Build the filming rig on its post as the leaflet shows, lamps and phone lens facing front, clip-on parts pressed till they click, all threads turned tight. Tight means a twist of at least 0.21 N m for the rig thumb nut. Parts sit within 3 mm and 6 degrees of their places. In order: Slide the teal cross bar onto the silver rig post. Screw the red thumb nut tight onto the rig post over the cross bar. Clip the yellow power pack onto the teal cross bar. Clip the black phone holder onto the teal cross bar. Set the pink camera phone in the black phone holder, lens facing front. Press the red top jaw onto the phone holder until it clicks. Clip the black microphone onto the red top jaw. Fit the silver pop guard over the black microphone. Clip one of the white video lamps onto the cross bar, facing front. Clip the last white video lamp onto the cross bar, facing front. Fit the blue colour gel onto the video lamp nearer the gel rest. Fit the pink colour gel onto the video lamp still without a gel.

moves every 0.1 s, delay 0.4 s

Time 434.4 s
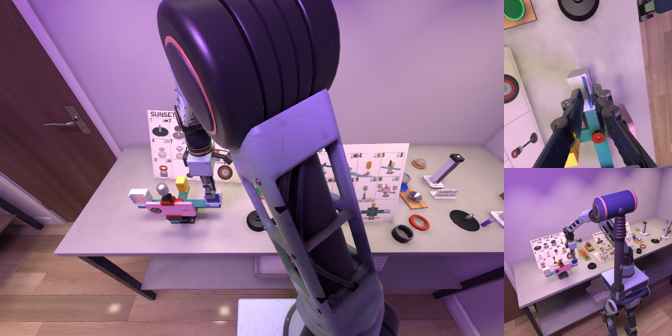C546 R466632351500600500502500400017e500513286 E500546

R538495544
R544503550
R544505549
R544505549
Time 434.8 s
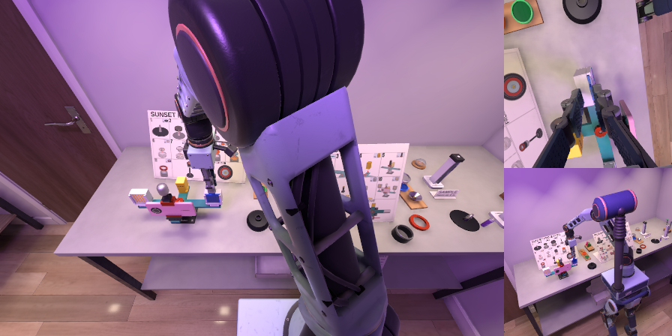C546 R468625353500600500502500400017e503511285 E500546

R545506551
R545506550
R545505549501501500500
R544506549
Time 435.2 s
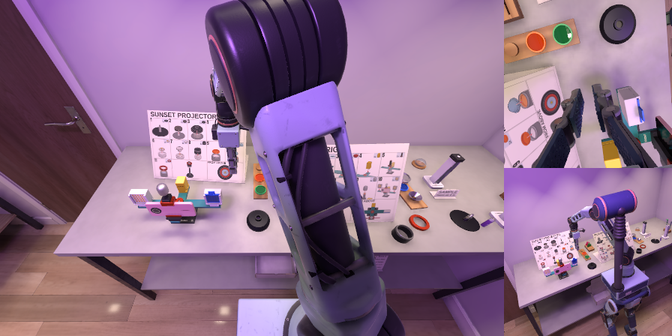C546 R486624373500600500501500400017e505516297 E500546

R543507549
R543510549
R540515545501501500500
R535522539
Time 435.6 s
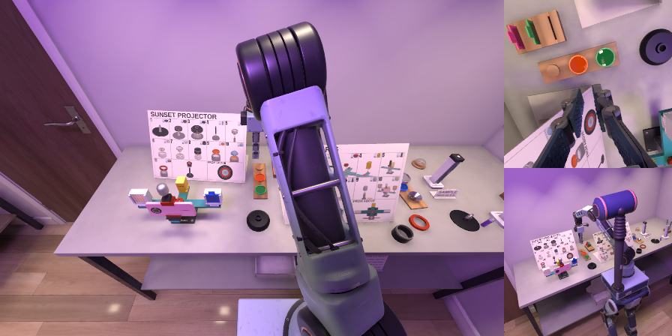C546 R505627396500600499501499400017e510526314 E500546

R527528530
R516531519
R508530511
R502526505
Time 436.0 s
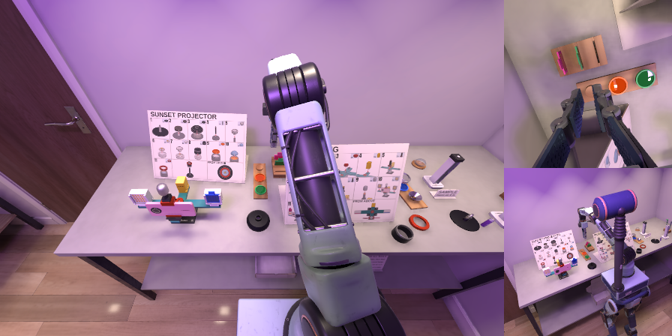C546 R526632419500600499500499400017e522548335 E500546

R500518502
R499509500
hold
hold
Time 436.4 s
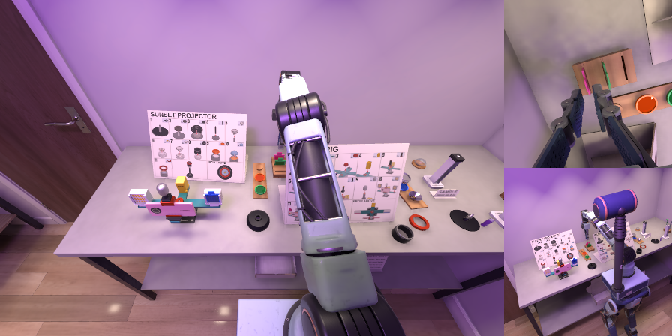C546 R532644426500600499500499400017e526558341 E500546

hold
hold
R500508500500499500500
R499515500500498500500
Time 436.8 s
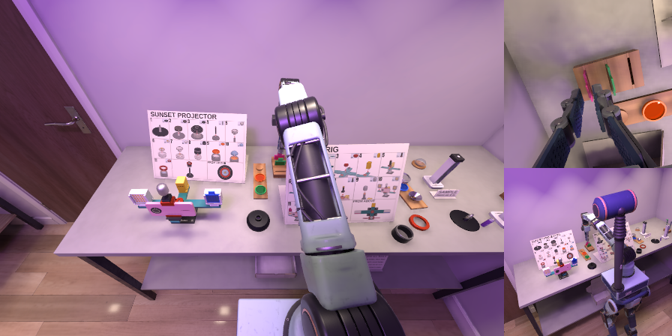C546 R532649427500600500500500400017e525560341 E500546

R499516500499498500500
R500510500
R500505500
hold
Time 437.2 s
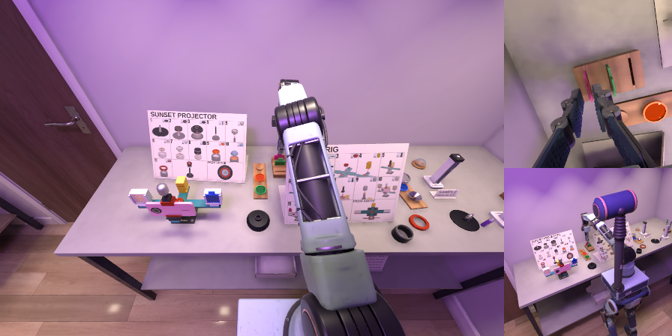C546 R532651427500600500501500400017e525560341 E500546

R500500500
R500500500501500500483
hold
R500500500500500500500
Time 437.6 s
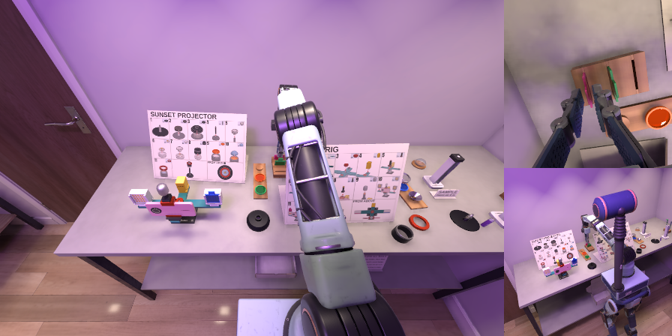C546 R532655427500600499502499400017e525563342 E500546

hold
hold
hold
hold
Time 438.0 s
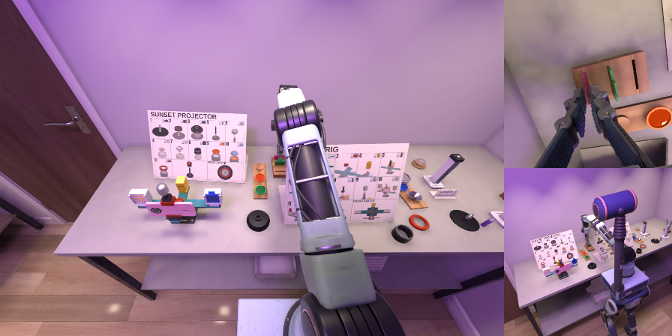C546 R532655427500600500502500400004e525562342 E500546

hold
R500481500
R500460500
R500444499
R499439498
